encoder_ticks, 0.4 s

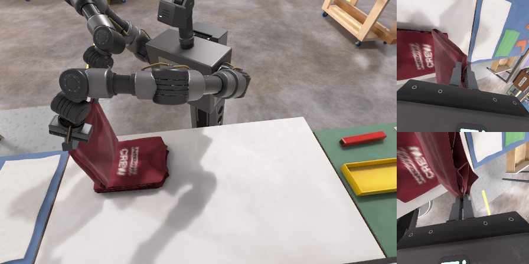R joints 150 10 -121 122 -74 31 -29, 446 -206 381, 25 -39 -89, 48 -75 46, 5. L joints 121 -5 -105 59 -60 30 19, 640 -84 381, 26 -39 -89, 47 -75 46, 9. Torso joints 720. Base. Camera 718 523 956, -50 -36 -79, -56 83 -3
3755,2163,669,3433,1200,2406,1716,5,3427,1996,848,2720,1365,2390,2263,9,720,0,0,2048

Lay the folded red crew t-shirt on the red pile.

3749,2190,593,3417,1190,2337,1595,4,3401,1946,849,2628,1393,2385,2294,5,720,0,0,2048
